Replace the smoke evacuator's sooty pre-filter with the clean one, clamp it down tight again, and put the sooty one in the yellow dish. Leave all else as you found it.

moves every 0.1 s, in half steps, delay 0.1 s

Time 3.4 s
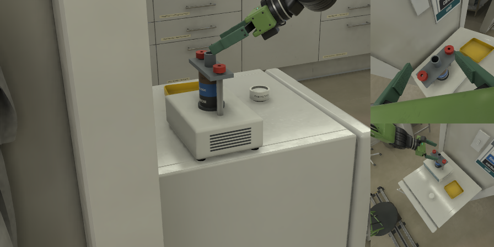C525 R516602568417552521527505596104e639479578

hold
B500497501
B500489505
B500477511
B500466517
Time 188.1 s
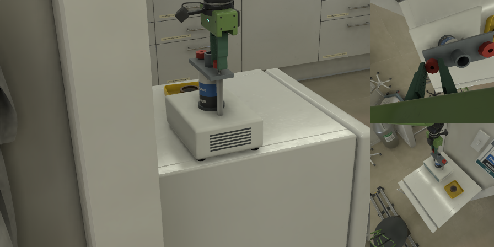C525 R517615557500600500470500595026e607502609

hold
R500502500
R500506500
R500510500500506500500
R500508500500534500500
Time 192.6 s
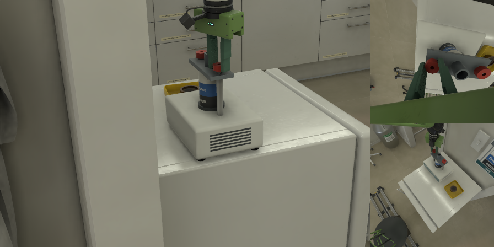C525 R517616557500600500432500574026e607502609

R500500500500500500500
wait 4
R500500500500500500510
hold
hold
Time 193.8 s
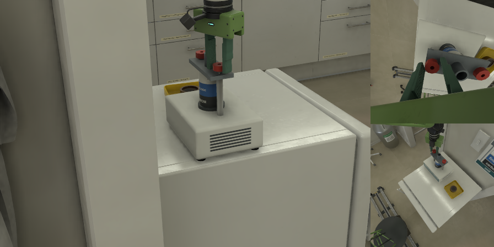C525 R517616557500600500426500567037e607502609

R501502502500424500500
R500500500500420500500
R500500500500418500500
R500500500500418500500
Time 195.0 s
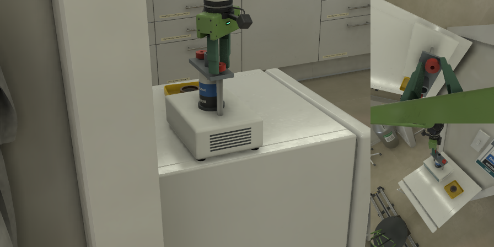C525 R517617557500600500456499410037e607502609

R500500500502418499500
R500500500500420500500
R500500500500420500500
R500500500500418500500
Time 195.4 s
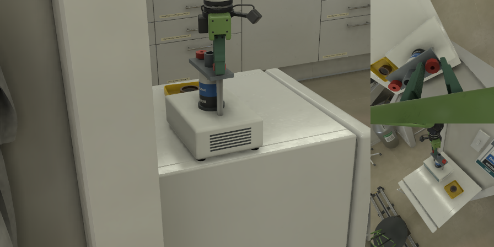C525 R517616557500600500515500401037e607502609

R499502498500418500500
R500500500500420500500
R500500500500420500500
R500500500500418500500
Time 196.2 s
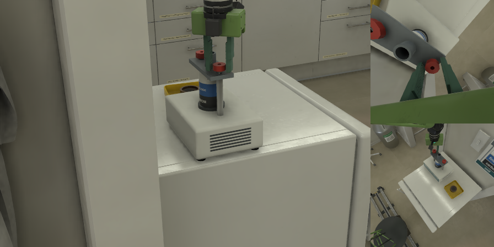C525 R517617557500600500598500478037e607502609

R500500500500418500500
R500500500500418500500
R500500500500420500500
R500500500500420500500
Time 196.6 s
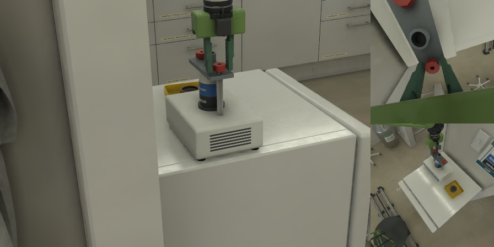C525 R517617557500600500593500538037e607502609

R500500500500418500500
R500500500500418500500
R500500500500420500500
R500500500501420502500
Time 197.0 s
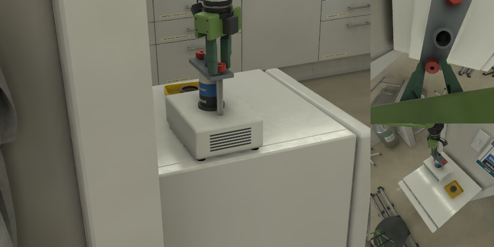C525 R517617557500600500561500579037e607502609

R500500500501418502500
R500498500500422500500
R500500500500450500500
R500500500500480500500
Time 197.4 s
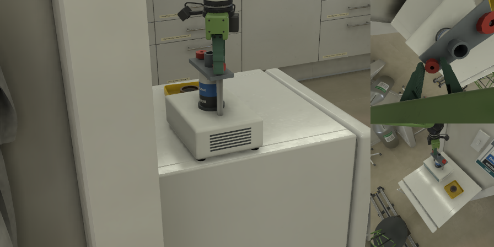C525 R517617557500600500509500600037e607502609

hold
R500500500500500500480
hold
hold
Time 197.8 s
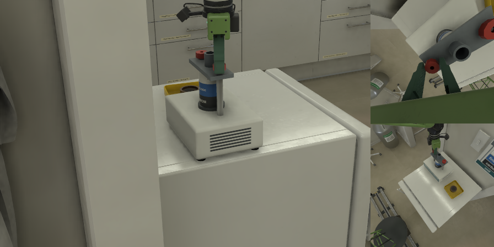C525 R517617557500600500504500600028e607502609

hold
hold
hold
R500500500500504500500
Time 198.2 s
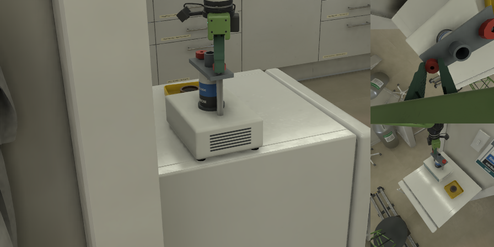C525 R517617557500600500505500600026e607502609

R500500500500532500500
R500500500500562500500
R500500500500578500500
R500500500500582500500
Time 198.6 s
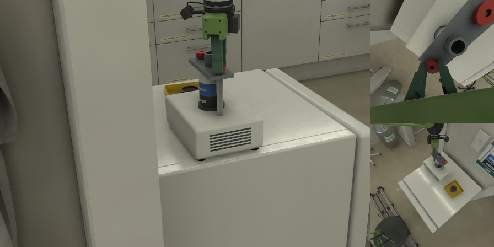C525 R517617557500600500541500591026e607502609

R500500500500582500500
R500500500500582500500
R500500500500582500500
R500500500500582500500
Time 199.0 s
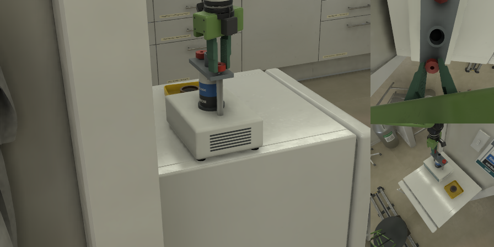C525 R517617557500600500586500551026e607502609

R500500500500582500500
R500500500500582500500
R500500500500582500500
R500500500500582500500
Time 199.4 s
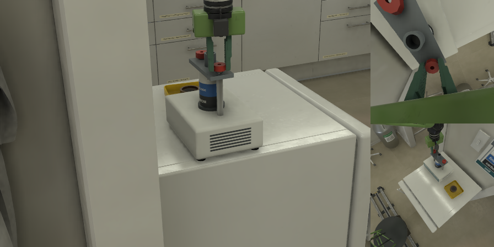C525 R517617557500600500600500501026e607502609

R500500500500582500500
R500500500500582500500
R500500500500582500500
R500500500500580500500
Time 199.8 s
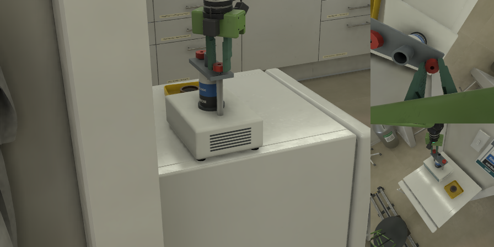C525 R517617557500600500578500437026e607502609

R500500500500580500500
R500500500500582500500
R500500500500582500500
R500500500500582500500
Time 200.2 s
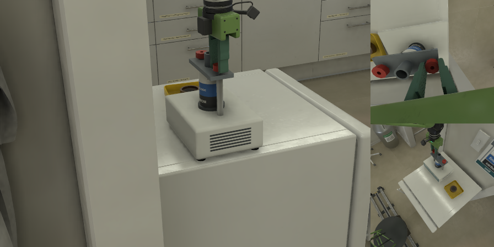C525 R517617557500600500529500404026e607502609

R500500500500582500500
R500500500500582500500
R500500500500582500500
R500500500500582500500
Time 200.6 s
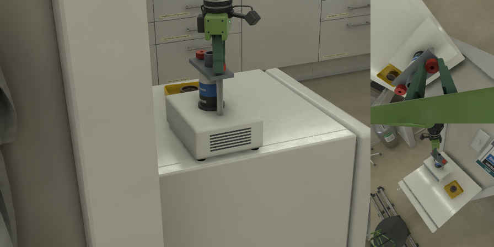C525 R517617557500600500476500403026e607502609

R500500500500582500500
R500500500500582500500
R500500500500582500500
R500500500500582500500
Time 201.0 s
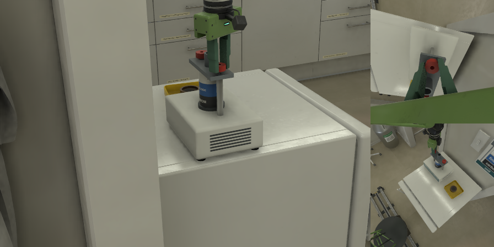C525 R517617557500600500420500440026e607502609

R500500500500582500500
R500500500500582500500
R500500500500582500500
R500500500500582500500
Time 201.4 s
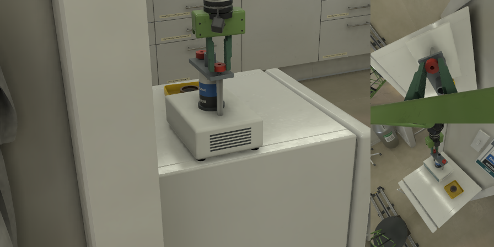C525 R517617557500600500401500489026e607502609

R500500500500582500500
R500500500500582500500
R500500500500582500500
R500500500500582500500
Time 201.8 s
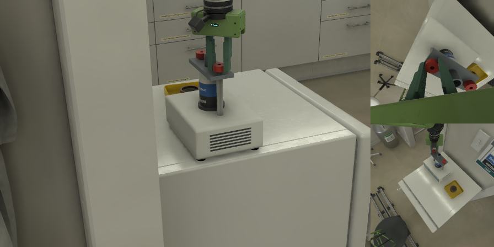C525 R517617557500600500416500554026e607502609

R500500500500564500500
R500500500500530500500
hold
hold
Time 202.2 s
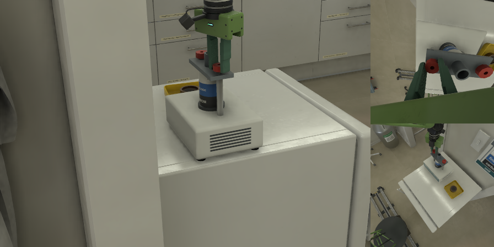C525 R517617557500600500435500576026e607502609

R500500500500500500510
hold
hold
hold
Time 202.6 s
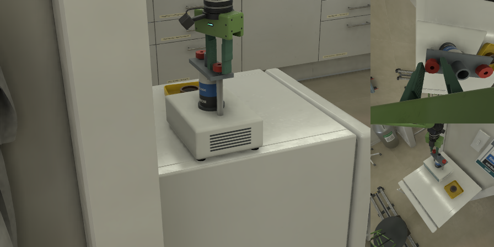C525 R517617557500600500435500576037e607502609

R500500500500494500500
R500500500500468500500
R500500500500438500500
R500500500500422500500
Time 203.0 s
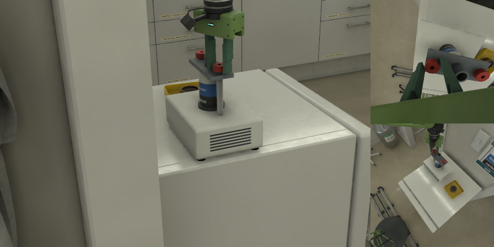C525 R517617557500600500419500559037e607502609

R500500500500418500500
R500500500500418500500
R500500500500418500500
R500500500500418500500
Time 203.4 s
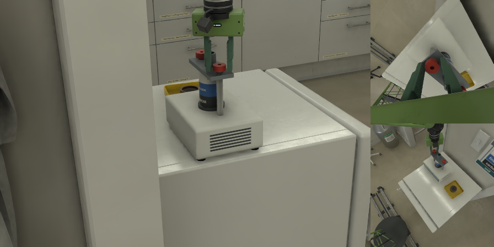C525 R517617557500600500400500509037e607502609

R500500500500418500500
R500500500500420500500
R500500500500420500500
R500500500500418500500
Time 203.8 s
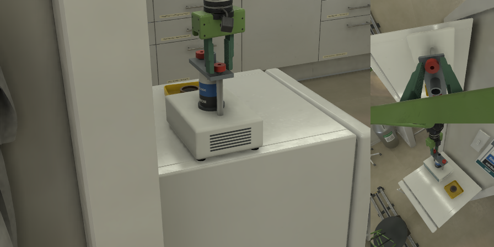C525 R517617557500600500417500445037e607502609

R500500500500418500500
R500500500500418500500
R500500500500420500500
R500500500500420500500
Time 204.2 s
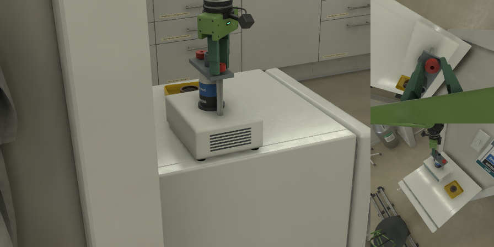C525 R517617557500600500456500410037e607502609

R500500500500418500500
R500500500500418500500
R500500500500418500500
R500500500500418500500
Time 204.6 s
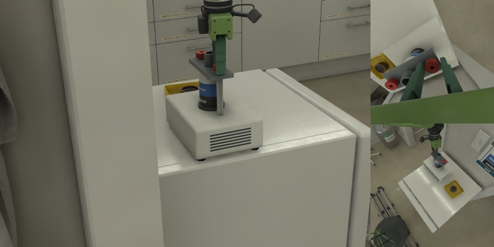C525 R517617557500600500515500401037e607502609

R500500500500420500500
R500500500500420500500
R500500500500418500500
R500500500500418500500
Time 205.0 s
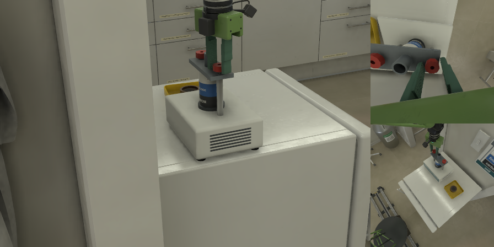C525 R517617557500600500574500433037e607502609

R500500500500420500500
R500500500500420500500
R500500500500418500500
R500500500500418500500
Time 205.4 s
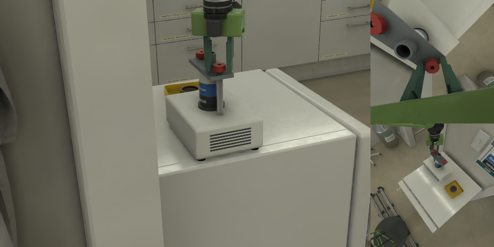C525 R517617557500600500598500479037e606503609

R500500500500418500500
R500500500500418500500
R500500500500420500500
R500500500500420500500
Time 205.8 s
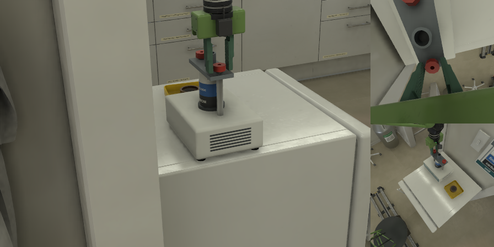C525 R517617557500600500592500538037e606503609

R500500500500418500500
R500500500500418500500
R500500500500420500500
R500500500498420501500
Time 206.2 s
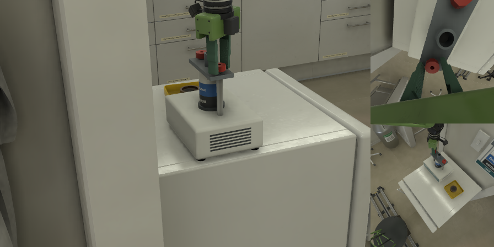C525 R517617557500600500548499588037e606503608

R500500500498418501500
R500500500500438500500
R500500500
R500500500500494500500
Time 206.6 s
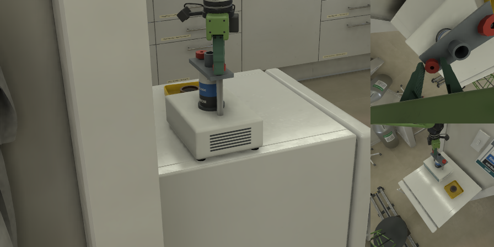C525 R517617557500600500508500600037e607502609

R501500502500500500480
R500500500
hold
hold
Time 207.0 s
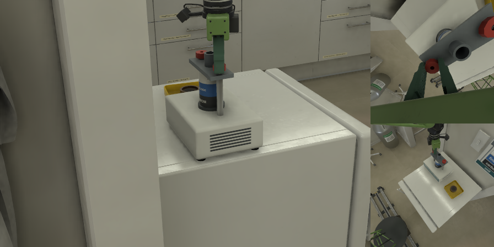C525 R517617557500600500507500600027e607503609

hold
hold
hold
R500500500500520500500
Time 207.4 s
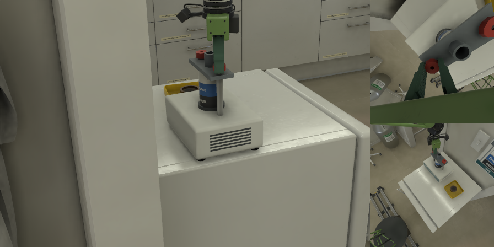C525 R517617557500600500507500600026e607503608

R500500500500554500500
R500500500500576500500
R500500500500582500500
R500500500500582500500
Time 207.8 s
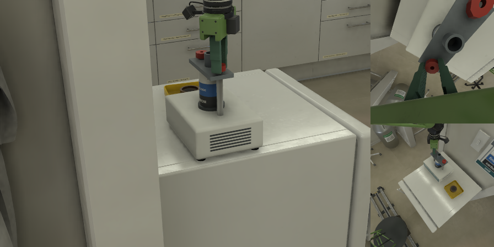C525 R517617557500600500546500589026e606503609

R500500500500580500500
R500500500500580500500
R500500500500582500500
R500500500500582500500
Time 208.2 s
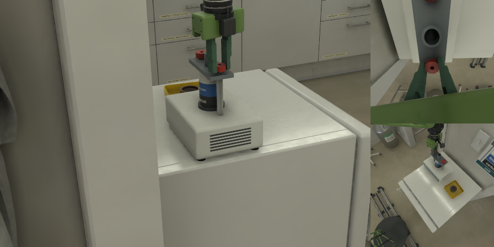C525 R517617557500600500592500540026e606503609

R500500500500582500500
R500500500500582500500
R500500500500582500500
R500500500500582500500
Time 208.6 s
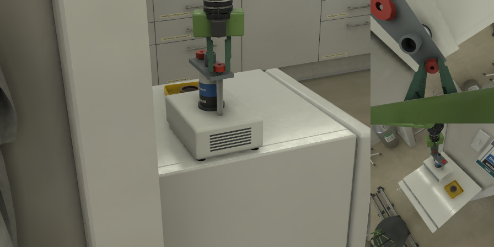C525 R517617557500600500598500480026e607502609

R500500500500582500500
R500500500500580500500
R500500500500580500500
R500500500500582500500
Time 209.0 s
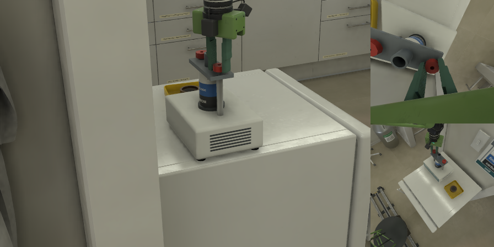C525 R517617557500600500570500428026e607502609

R500500500500582500500
R500500500500582500500
R500500500500582500500
R500500500500582500500
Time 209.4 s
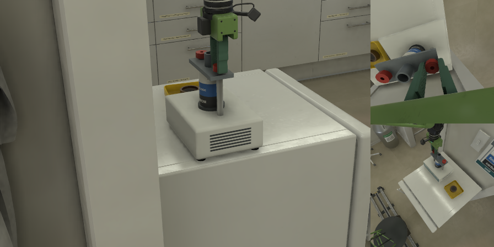C525 R517617557500600500516500401026e607502609

R500500500500582500500
R500500500500582500500
R500500500500580500500
R500500500500580500500
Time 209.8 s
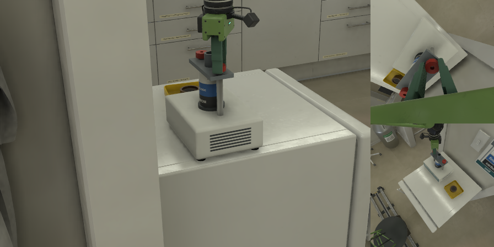C525 R517617557500600500464500407026e607502609

R500500500500582500500
R500500500500582500500
R500500500500582500500
R500500500500582500500
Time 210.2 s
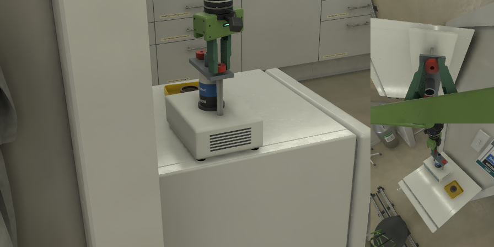C525 R517617557500600500418500443026e607502608

R500500500500582500500
R500500500500582500500
R500500500500582500500
R500500500500580500500
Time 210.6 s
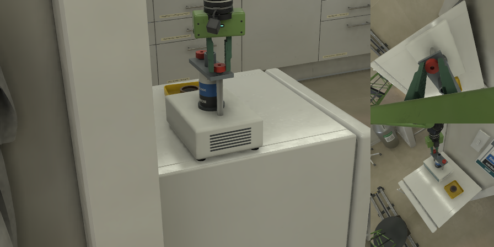C525 R517617557500600500400500508026e607503608

R500500500500580500500
R500500500500582500500
R500500500500582500500
R500500500500572500500
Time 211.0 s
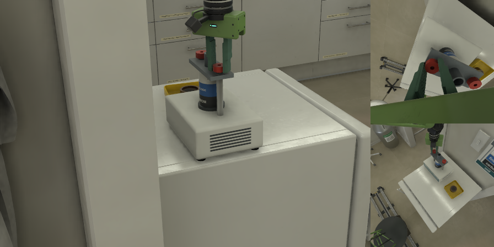C525 R517617557500600500422500563026e606503608

R500500500500542500500
hold
hold
R500498500500500500510
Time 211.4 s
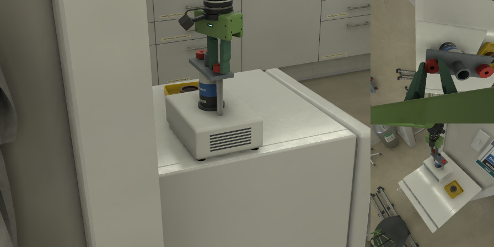C525 R517617557500600500436500576026e606503608

hold
R500500500
hold
R500500500500498500500
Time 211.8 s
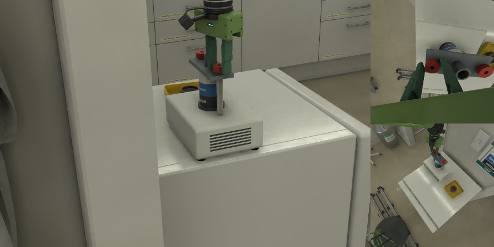C525 R517617557500600500436500576037e606503608

R500500500500476500500
R500500500500444500500
R500500500500424500500
R500500500500418500500
